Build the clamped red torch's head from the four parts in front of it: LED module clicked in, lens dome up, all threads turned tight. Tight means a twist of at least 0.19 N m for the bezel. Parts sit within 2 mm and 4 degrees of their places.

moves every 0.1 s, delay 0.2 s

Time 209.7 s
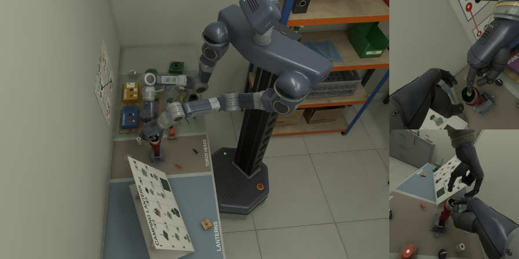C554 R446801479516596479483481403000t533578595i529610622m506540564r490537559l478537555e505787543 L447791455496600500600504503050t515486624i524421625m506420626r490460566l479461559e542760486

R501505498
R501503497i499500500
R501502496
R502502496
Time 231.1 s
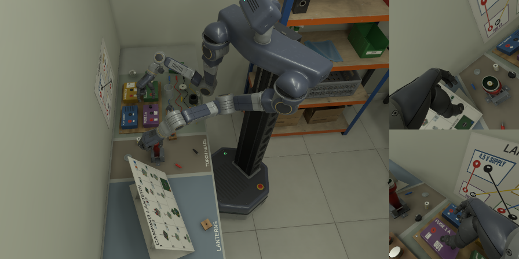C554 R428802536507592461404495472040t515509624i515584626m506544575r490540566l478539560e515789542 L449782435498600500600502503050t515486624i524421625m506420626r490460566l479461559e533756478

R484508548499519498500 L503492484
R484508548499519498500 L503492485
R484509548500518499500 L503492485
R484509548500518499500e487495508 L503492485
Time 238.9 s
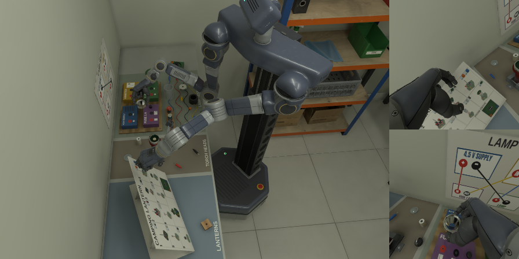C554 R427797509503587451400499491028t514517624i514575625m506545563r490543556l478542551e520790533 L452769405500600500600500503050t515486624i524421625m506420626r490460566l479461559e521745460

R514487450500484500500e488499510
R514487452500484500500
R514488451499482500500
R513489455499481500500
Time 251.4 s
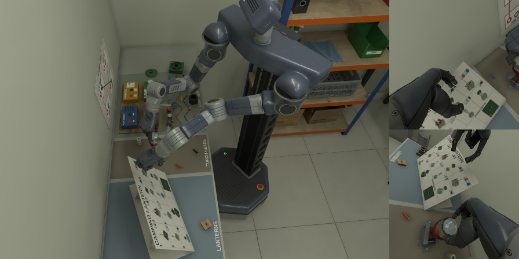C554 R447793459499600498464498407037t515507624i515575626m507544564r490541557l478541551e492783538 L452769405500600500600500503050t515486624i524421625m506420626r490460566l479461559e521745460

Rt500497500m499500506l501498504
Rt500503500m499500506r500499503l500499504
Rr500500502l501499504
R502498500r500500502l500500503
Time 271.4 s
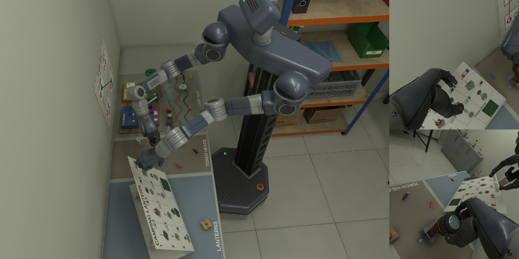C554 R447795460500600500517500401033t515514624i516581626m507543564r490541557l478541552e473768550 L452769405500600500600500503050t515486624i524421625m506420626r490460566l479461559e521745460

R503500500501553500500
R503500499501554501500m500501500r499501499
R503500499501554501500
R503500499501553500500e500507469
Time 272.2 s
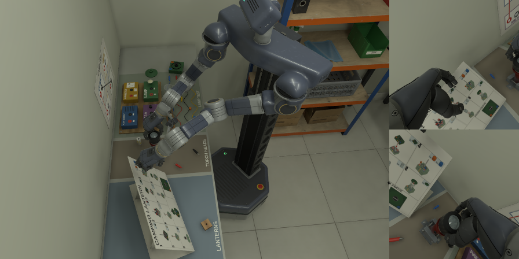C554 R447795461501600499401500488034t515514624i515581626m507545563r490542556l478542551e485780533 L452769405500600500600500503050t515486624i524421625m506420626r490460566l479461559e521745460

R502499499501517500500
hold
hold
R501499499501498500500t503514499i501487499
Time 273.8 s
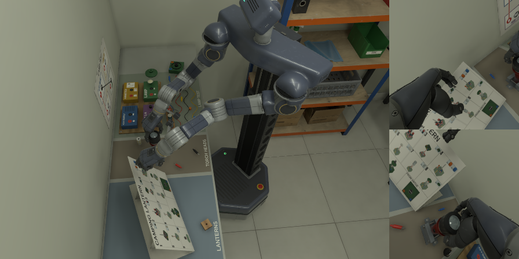C554 R448795460500600501448501415042t515508624i515586626m507544568r490541560l478540555e484777549 L452769405500600500600500503050t515486624i524421625m506420626r490460566l479461559e521745460

R501499500500447499500m500499504r500501503l500500502
R501499500499447499500r500500502l500500502
R501499500499447499500r500500502
R502498499500447500500
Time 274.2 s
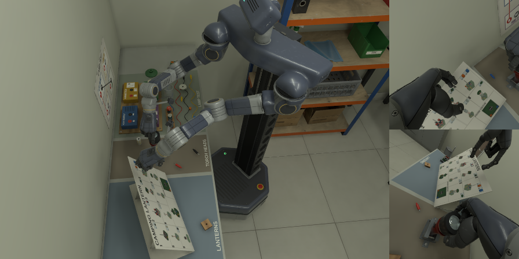C554 R447795460500600501515501401042t515508624i515586626m507543573r490541564l478540558e471766550 L452769405500600500600500503050t515486624i524421625m506420626r490460566l479461559e521745460

R502498499500447500500r500500501
R501499499499448500500e474470460
R501499500499450500500
R502499500500458500500
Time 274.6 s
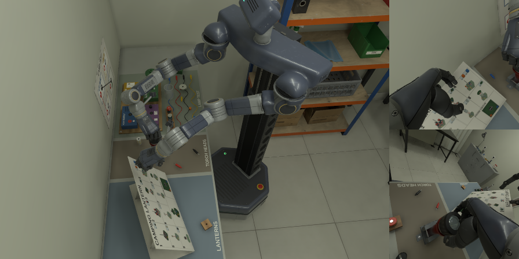C554 R447795460500600500587500451042t515508624i515586626m507543574r490541565l478540559e458754536 L452769405500600500600500503050t515486624i524421625m506420626r490460566l479461559e521745460

R502499500501469500500
R501499500500483500500
hold
hold
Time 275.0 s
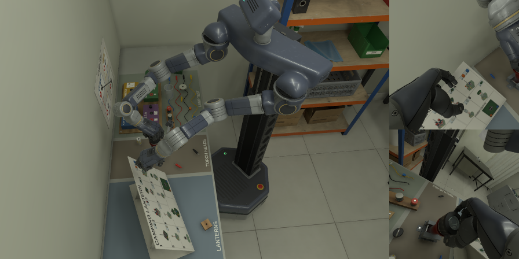C554 R447795460501600500600499497042t515508624i515586626m507543574r490541566l478540559e455747524 L452769405500600500600500503050t515486624i524421625m506420626r490460566l479461559e521745460

Rt500504500i499497500
R502499500i499496500
Rt500504500i500496500
Rt500504500i500496500
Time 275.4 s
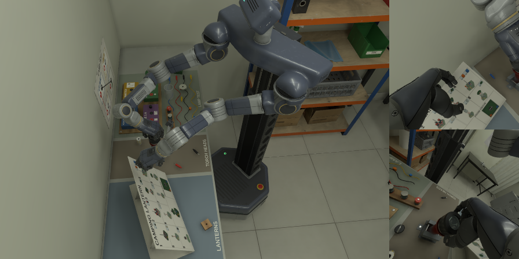C554 R447795460500600500600499497038t515510624i515583626m507543574r490541566l478540559e455747524 L452769405500600500600500503050t515486624i524421625m506420626r490460566l479461559e521745460

Rt500499500i500496500
Rt500505500i500495500
Rt501512499i501489499m500500497r500500497l501500498
Rt501518498i502484498
R501499500500502500500i502484498m500500497r500500497l501500497
R502499500500512500500t501519497i502482497m500500497r500500497
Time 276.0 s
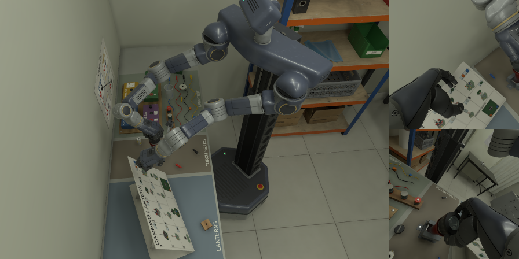C554 R447795460500600500600500497035t515512624i515581626m507543572r490541564l479540558e455747524 L452769405500600500600500503050t515486624i524421625m506420626r490460566l479461559e521745460

R502499500500524501500m500500497l501500498e503509520
R502500501501538501500i501482497m500500497r500500497l500500498
R501500501500549500500t502518498m500500497l500500498
R501499500500553500500m500500497r500501497l500500498e523526540
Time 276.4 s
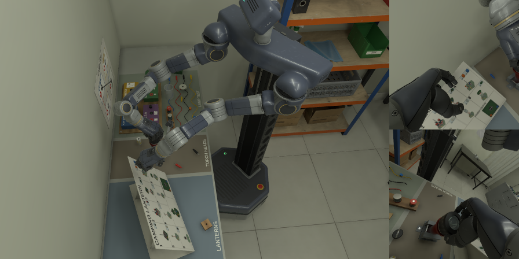C554 R447795460500600500596500471034t514513624i516580625m507543568r490540561l479540556e457752533 L452769405500600500600500503050t515486624i524421625m506420626r490460566l479461559e521745460

R501499500500553500500
R502500500500553500500m500500497r500501498l500501498
R502500500500554501500e531525524
R502499500500554501500
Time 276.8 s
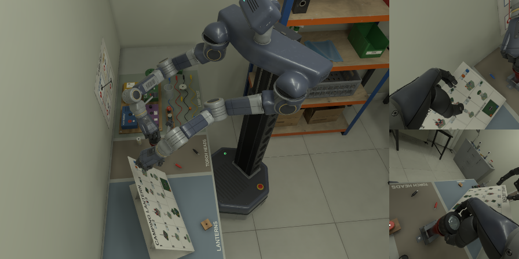C554 R447795460501600501537500407034t514513624i515580625m507544565r490541558l479540553e469764549 L452769405500600500600500503050t515486624i524421625m506420626r490460566l479461559e521745460

R502500500500553500500m500502499r499501499l500501499
R502500500500553500500
R502499500501554501500
R502499500501554501500
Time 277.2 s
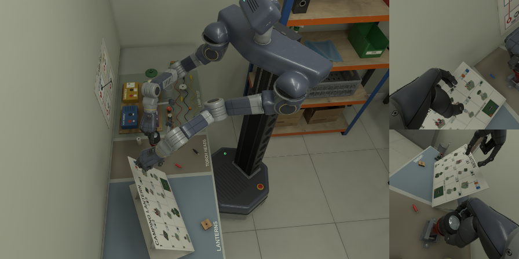C554 R447795460501600500457500410035t514513624i515580625m507545563r490542557l478541552e482775551 L452769405500600500600500503050t515486624i524421625m506420626r490460566l479461559e521745460

R502500500501554500500
R502500500501553500500e492502462
R502500500501552501500
R502499500501543501500t504519498r500501499
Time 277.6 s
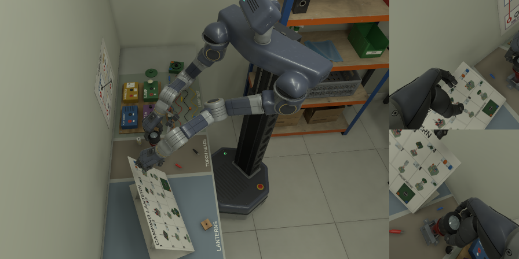C554 R447795460501600499405501469035t514513624i515580625m507545563r490542556l478541552e485780538 L452769405500600500600500503050t515486624i524421625m506420626r490460566l479461559e521745460

R502499499501532500500
R502499499501517500500e491494483
hold
R502499500501501500500
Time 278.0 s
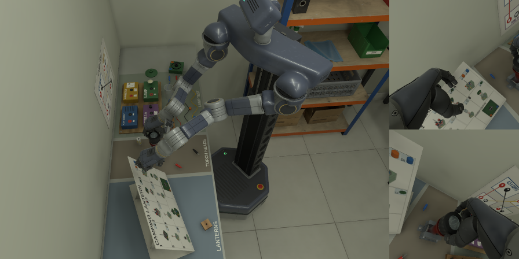C554 R447795460500600499402500518035t514513624i515580625m507545563r490543556l478542551e481778526 L452769405500600500600500503050t515486624i524421625m506420626r490460566l479461559e521745460

hold
hold
R502499499501498500500t502514498i501487498
R502499499501497500500t500505500i500495500
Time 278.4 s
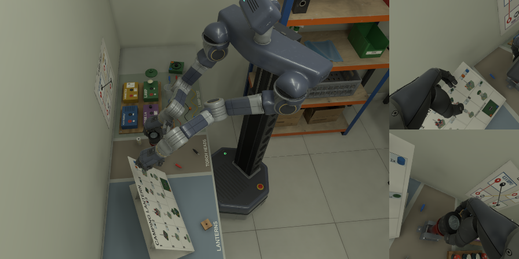C554 R447795460500600499402500519035t515513625i515580625m507545563r490543556l478542551e481778526 L452769405500600500600500503050t515486624i524421625m506420626r490460566l479461559e521745460

R502499499500496500500t500499500i500501500
R502499499500495500500t500498500i501502500
R502499500500486500500t500497500i501503500
R502500500500475500500t500496500i501503500
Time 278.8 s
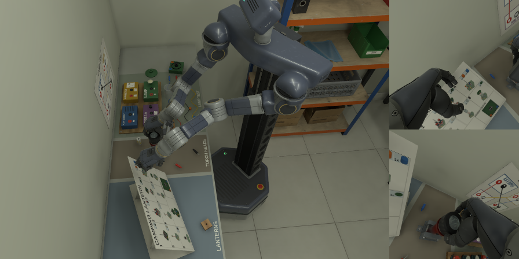C554 R447795460500600500401500513038t515511625i514583625m507545563r490543556l478542551e481778527 L452769405500600500600500503050t515486624i524421625m506420626r490460566l479461559e521745460

R502500501500463500500e509504532
R502499501500452500500m500499505r500499502l500499503
R501499501500448500500m500499506r500498506e506497538
R501499501499447500500m500500506r500499505l501497504
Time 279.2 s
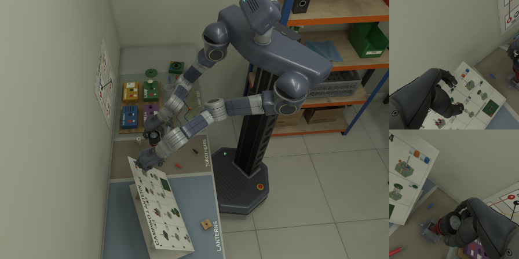C554 R448795460501600501408501460043t515507625i515586625m507545564r490543556l478541552e485780540 L452769405500600500600500503050t515486624i524421625m506420626r490460566l479461559e521745460

R500499501499447500500m500500506r500499503l501499504
R500500500499448500500t500501500m500499505r500498503l501499504
R501499500499448500500m500499504r500498503l500501503
R501499500500447499500r500499503l500500502
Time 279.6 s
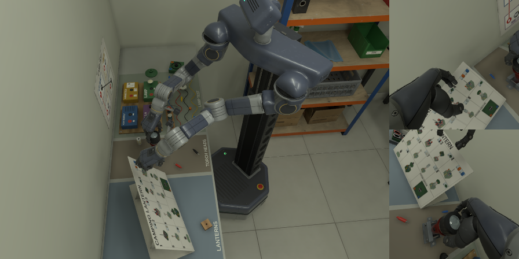C554 R448795461500600501457501410043t515507625i515586625m507544571r490541561l478539556e481774552 L452769405500600500600500503050t515486624i524421625m506420626r490460566l479461559e521745460

R500499500500447499500
R500498500499447499500r500501501
R501498499499447499500r500501501l501500501
R502499499500448500500r500501501e469471464
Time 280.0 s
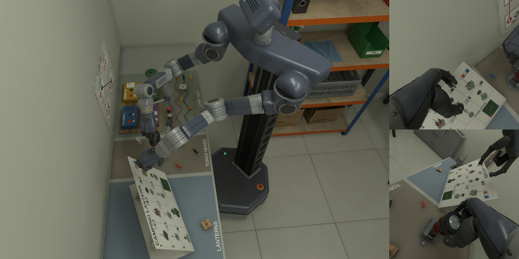C554 R447796461500600501535501406042t515508625i515586625m507544574r490539565l478539559e467762548 L452769405500600500600500503050t515486624i524421625m506420626r490460566l479461559e521745460

R502499499500448500500
R501498500500449500500
R501498499500458500500
R502499499500469500500e492482471
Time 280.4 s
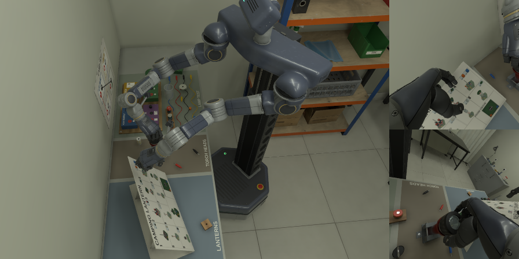C554 R447795460500600500595500469042t515508625i515586625m507544574r490540566l479539560e456750531 L452769405500600500600500503050t515486624i524421625m506420626r490460566l479461559e521745460

R502499501500483500500
R501499501
hold
hold
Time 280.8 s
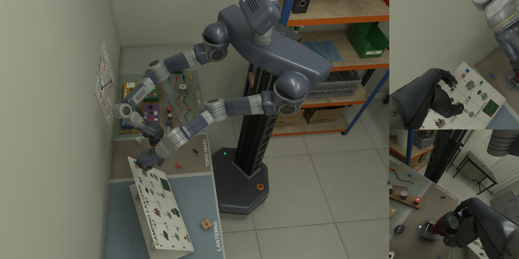C554 R447795460500600500600500498042t515508625i515586625m507544574r490540566l479539560e454746524 L452769405500600500600500503050t515486624i524421625m506420626r490460566l479461559e521745460

Rt500503500i500495500
Rt500504500i500494500
hold
Rt500503500i500500501
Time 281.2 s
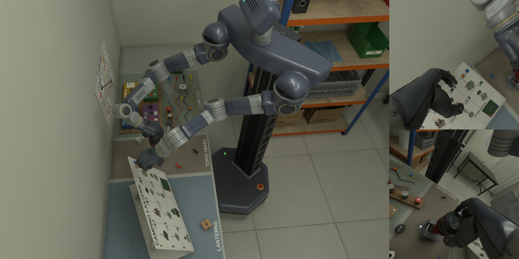C554 R447795460500600500600500497040t515509625i515584625m507544574r490540566l479539560e454746524 L452769405500600500600500503050t515486624i524421625m506420626r490460566l479461559e521745460

Rt500503500i500501500
Rt500499500i500499500
Rt500504499i500492499l500500499
Rt501511499i501485499m500500497r500500497l500500497
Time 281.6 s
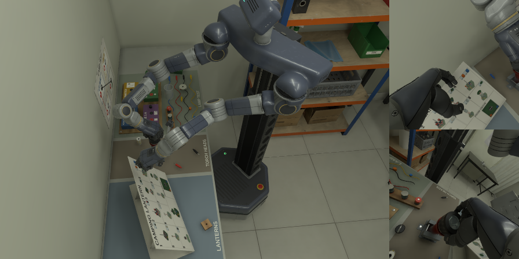C554 R447795460500600500600500497036t515512624i515583625m507544574r490540566l479539560e454746524 L452769405500600500600500503050t515486624i524421625m506420626r490460566l479461559e521745460

R502499500500502500500t501516498i501481498
R501499500500512500500m500500497r500500497
R501500500500524500500t501518498i501481498m500500497r500500497l501501498
R501500501500538501500m500500497l501501498
R501500501500549501500m500500497r500500497l501501498e516523541
